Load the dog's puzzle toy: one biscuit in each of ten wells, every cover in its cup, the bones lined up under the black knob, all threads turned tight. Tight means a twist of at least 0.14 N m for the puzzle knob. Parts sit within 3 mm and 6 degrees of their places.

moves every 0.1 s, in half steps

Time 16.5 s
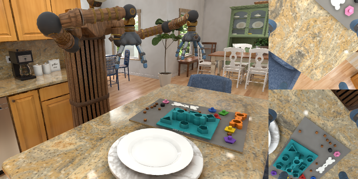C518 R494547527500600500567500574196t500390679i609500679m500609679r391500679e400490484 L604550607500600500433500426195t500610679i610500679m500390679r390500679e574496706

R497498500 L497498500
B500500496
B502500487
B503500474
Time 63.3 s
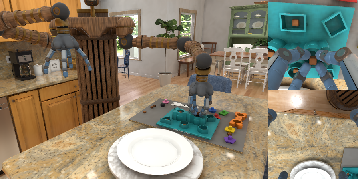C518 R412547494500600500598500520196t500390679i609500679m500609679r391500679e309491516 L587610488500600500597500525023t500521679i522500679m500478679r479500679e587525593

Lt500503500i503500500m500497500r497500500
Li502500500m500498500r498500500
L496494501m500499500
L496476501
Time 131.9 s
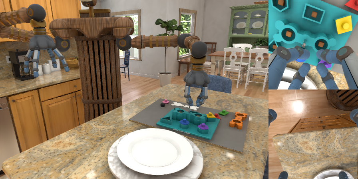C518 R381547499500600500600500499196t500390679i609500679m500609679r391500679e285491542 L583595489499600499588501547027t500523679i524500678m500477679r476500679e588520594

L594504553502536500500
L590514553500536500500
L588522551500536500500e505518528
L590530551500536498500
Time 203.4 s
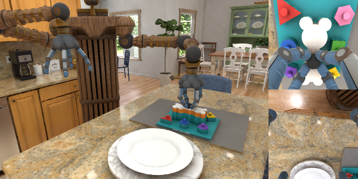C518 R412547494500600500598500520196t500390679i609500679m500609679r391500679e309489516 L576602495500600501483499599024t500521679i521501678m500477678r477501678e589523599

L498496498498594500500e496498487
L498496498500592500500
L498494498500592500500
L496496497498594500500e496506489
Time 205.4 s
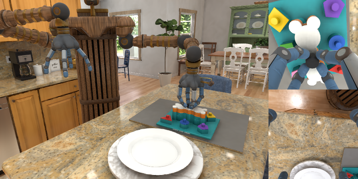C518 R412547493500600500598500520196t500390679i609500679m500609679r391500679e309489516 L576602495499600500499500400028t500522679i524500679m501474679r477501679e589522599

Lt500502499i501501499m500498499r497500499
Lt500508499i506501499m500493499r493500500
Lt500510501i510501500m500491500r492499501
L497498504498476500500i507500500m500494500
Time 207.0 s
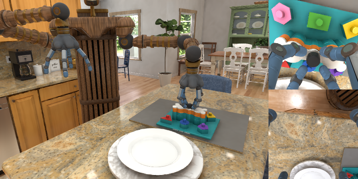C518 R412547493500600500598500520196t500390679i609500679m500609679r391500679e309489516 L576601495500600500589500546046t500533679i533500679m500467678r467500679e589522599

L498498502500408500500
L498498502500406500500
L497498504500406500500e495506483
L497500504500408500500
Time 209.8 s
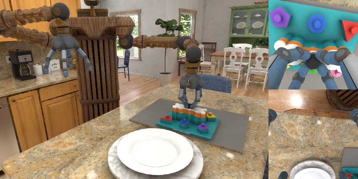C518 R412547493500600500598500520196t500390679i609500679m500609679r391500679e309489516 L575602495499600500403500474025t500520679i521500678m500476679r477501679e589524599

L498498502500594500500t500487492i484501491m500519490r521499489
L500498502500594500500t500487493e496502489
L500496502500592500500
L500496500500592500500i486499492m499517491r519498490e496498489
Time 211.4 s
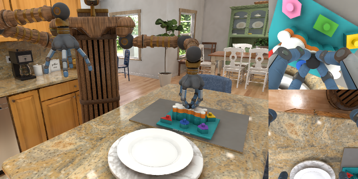C518 R413547494500600500598500520196t500390679i609500679m500609679r391500679e310489516 L576602495500600500584500555024t500520679i521501678m500477678r478501679e589522599

L494496497498594500500
L494496497498594500500
L494496497500594500500e495504485
L492496499500594500500m497517490
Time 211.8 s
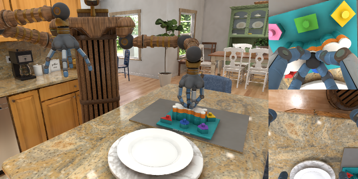C518 R413547494500600500598500520196t500390679i609500679m500609679r391500679e309489516 L576602495500600500600500496024t500520679i522501678m500476679r478501679e589522599

L492496499498592500500e496500487
L492496499498592500500e496502489
L492496501500594500500e496504489
L492496501500594500500e496506489
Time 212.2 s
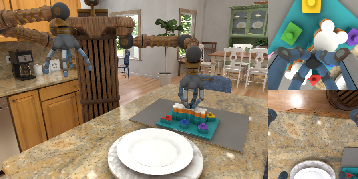C518 R412547493500600500598500520196t500390679i609500679m500609679r391500679e309489516 L576602495500600500567500426024t500520679i521501678m500476678r478501679e589521599

L492494501500594500500t500488494i487499494m497515493r516498492e496508489
L494496501500594502500t500495498i495499498m499506497r507499497e496510489
L494496501500592502500t500501500i501500500m500499500r499500500
L493496503500568500500
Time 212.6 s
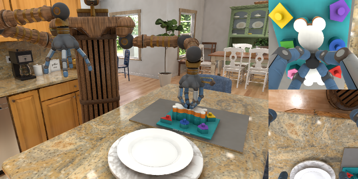C518 R412547493500600500598500520196t500390679i609500679m500609679r391500679e309489516 L576602495500600500512500401026t500521679i523500678m500475679r477501679e589522599

L493496503500532500500t500502499i501501499m500499499r499500499
Lt500502499i501501499m500498499r498500499
Lt500505500i504501500m500496500r495500500
L498498502t500510500i510500500m500491500r491499500
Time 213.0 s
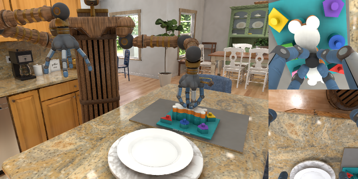C518 R412547493500600500598500520196t500390679i609500679m500609679r391500679e309489516 L575602495500600500497500400032t500524679i526501678m500473678r475501678e589522599

L498498502498490500500i510500500m500493500e496500487
L498498502500456500500i505499500m500497500
L498498502500420500500m500500501e496506489
L498498502500406500500
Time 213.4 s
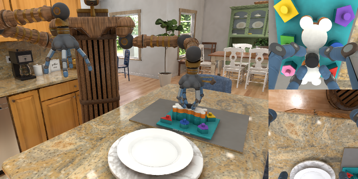C518 R412547493500600500598500520196t500390679i609500679m500609679r391500679e309489516 L576602495500600500538500407046t500533679i534500678m500467679r468500678e589522599

L497498504500406498500e496508489
L497498504500406498500e496506489
L498498502500404500500e496506489
L498498502500404500500
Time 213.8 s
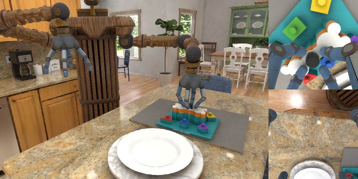C518 R412547493500600500598500520196t500390679i609500679m500609679r391500679e309489516 L576602495500600500590500456046t500533679i533500678m500467679r468500678e589522599

L496498501500406500500e495504483
L496498501500406500500
L498496502500406500500
L498496502500406500500e496506489
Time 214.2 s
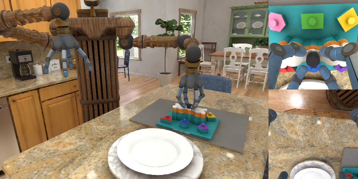C518 R412547493500600500598500520196t500390679i609500679m500609679r391500679e310489516 L576602495500600500597500525046t500533679i533500678m500467679r468500678e589522599

L497500504500404500500
L498500502500404500500e495508485
L498500502500406500500
L498498502500406500500e495502483
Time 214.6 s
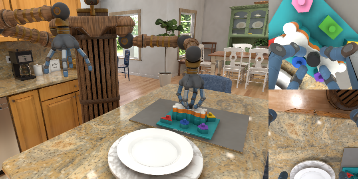C518 R412547494500600500598500520196t500390679i609500679m500609679r391500679e309488515 L576602495500600500556500583046t500533679i533500678m500467679r468500678e589522599

L495500503500404500500
L496496501500406500500
L498496502500406500500e496506489
L497498504500404500500
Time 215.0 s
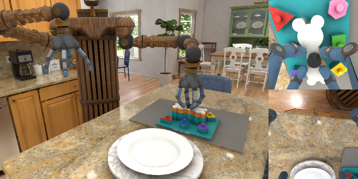C518 R412547493500600500598500520196t500390679i609500679m500609679r391500679e310489516 L576602495500600500487500599046t500533679i533500678m500467679r468500678e589523599

L498496502500404500500e496506489
L498498502500406500500t500497500i498500500m500504499r503500500
L498498502500406500500t500495500i496500500m500506499r504500500e496508489
L498500502500406500500t500495500m500505500r504500500
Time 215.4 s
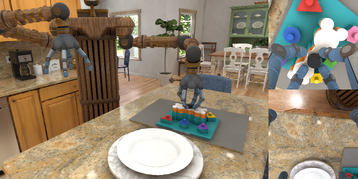C518 R412547493500600500598500520196t500390679i609500679m500609679r391500679e310489516 L576602495500600500424500565038t500529679i531500678m500471678r470500679e589523599

L498498502500406500500t500495500i496500500m500504500r504500500e496504489
L495498503500410500500t500495500i496500500m500504500r504500500
L497496504500440500500t500495500i496500500m500505500r504500500
L498496502500482500500t500495500i496500500m500505500r505500500
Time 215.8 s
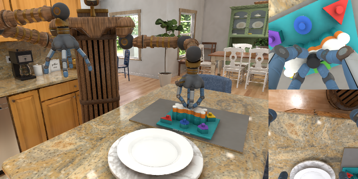C518 R412547493500600500598500520196t500390679i609500679m500609679r391500679e310489516 L576602495499600501402499518028t500523679i527500678m500475679r474500679e589523599

L498496502498534500500t500495500i496500500m500505500r505500500
L498498502498574500500t500500499i496500501m500501500r500499500e496500487
L498498502500592500500t500501499i496500500r500499499
L498498502500596498500i495500500m500500499
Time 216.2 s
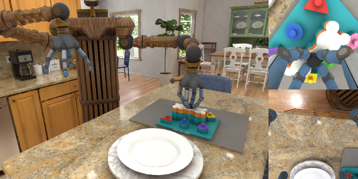C518 R412547494500600500598500520196t500390679i609500679m500609679r391500679e310489516 L576601495500600500425500566028t500524679i522500679m500476680r475500679e589523599

L498500502500596500500i494500499e495506485
L498498502500594500500t500498499i498501499m500503499r502500499
L498498502500594500500t500492496i490501494m500512495r512500495e496500489
L497500504500596500500t500485493i482502489m500520490r520500490
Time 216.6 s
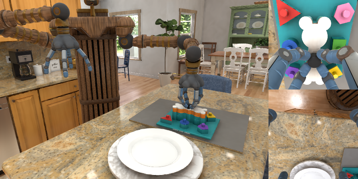C518 R412547494500600500598500520196t500390679i609500679m500609679r391500679e309489516 L576602495500600500488500599025t500524679i521499679m500479678r476500678e589522599

L498498502500596500500t500483490i478502486m500522487r523500487e496502489
L498498502500594500500t500483491i478502487r522500488
L498496502500594498500
L500496500498594500500e496506489
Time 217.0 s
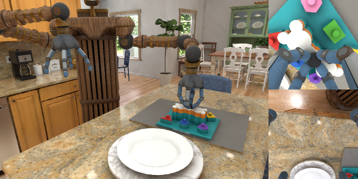C518 R412547494500600500598500520196t500390679i609500679m500609679r391500679e310489516 L575602495500600501556499583023t500523679i520499678m500480678r477500678e589523599

L500496500498594500500
L500496500498596500500e496498487
L500496500500596500500
L498496498500594498500
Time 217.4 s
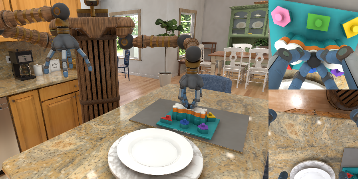C518 R412547494500600500598500520196t500390679i609500679m500609679r391500679e310489516 L576602495500600501597500525023t500523678i521499678m501480678r478500678e589522599

L498496498498594500500i478503487m498521488r520501489e496506489
L498496498498596500500
L498496498498596500500e496504489
L498496498498594500500
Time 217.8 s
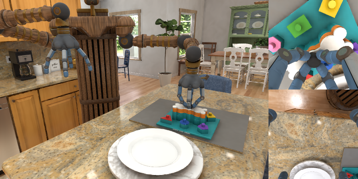C518 R413547494500600500598500520196t500390679i609500679m500609679r391500679e310488515 L576602495500600500589500455023t500522678i520498678m499479678r477501678e589522599

L496496497498594500500i478505487e496500487
L496496497498596500500
L495496495498594500500i479507487m503522487r521498488
L494496497500564500500i479510487m506522487r521494488e495506485
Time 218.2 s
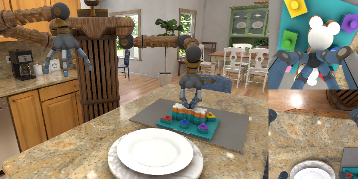C518 R412547493500600500598500520196t500390679i609500679m500609679r391500679e310489516 L576602495500600500542500409023t500522678i519492677m493480678r478506677e589522600

L494496497500526500500i480515487m509522487r520491489
Li480518488m511522488r519489490
L496496497498502500500i479520487m511522487r518488490
L496496497m512522487r517486490
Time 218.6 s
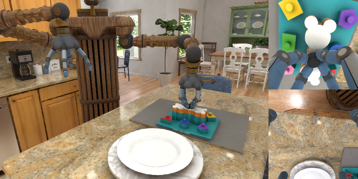C518 R412547494500600500598500520196t500390679i609500679m500609679r391500679e309489516 L576602495500600500537500407023t500522678i519492678m494480678r479506677e589522599

Lt500487493i480512488m509519489r515489492
Lt500494497i492507496m504508496r506496497
L496494497t500501500i501500500m500499500r500501500
Li501501500r499500500
Lt500502500i501502500m500499500r498500500
Lt500503500i501502500m500499500r497500500
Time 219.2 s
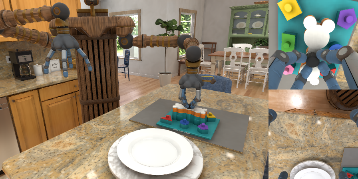C518 R412547493500600500598500520196t500390679i609500679m500609679r391500679e309489516 L576601495500600500536500407027t500523678i522489678m493477679r478506677e589522599

Lt500505500i504503499m501496499r495500500
Lt500510500i513505499m504488499r489497500
Lt500514500i520509499m506483499r485496501
L495498503i515507501m505487501r488495501
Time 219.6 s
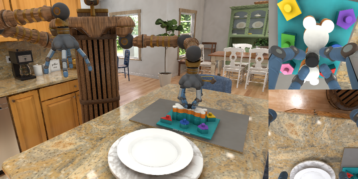C518 R412547493500600500598500520196t500390679i609500679m500609679r391500679e309489516 L576601494500600500536500407047t500534678i533495677m497467678r468504677e589522599

Li507505501
Lm501498501r497498501
Li499501501
hold
L498496502
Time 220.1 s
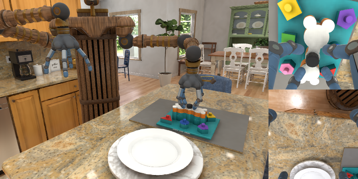C518 R412547493500600500598500520196t500390679i609500679m500609679r391500679e309489516 L576601495500600500536500407060t500540678i540500679m500460679r460500679e589522599

L498494502
L498492502
L498486502
L497478504
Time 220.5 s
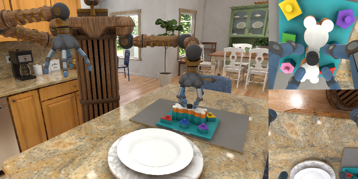C518 R412547493500600500598500520196t500390679i609500679m500609679r391500679e309489516 L576599495500600500536500407060t500540678i540500679m500460679r460500679e589521599

Re516504491 L495456503e496480487
L496432501e495466485
L496410501e494456489
L498400502e492456486
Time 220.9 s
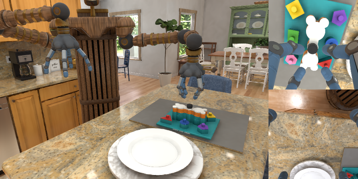C518 R412547493500600500598500520196t500390679i609500679m500609679r391500679e309489516 L576584495500600500536500407060t500540678i540500679m500460679r460500679e589513600

L498408502e491462482
L498424502e491470482
L498454502e493484484
L498482502
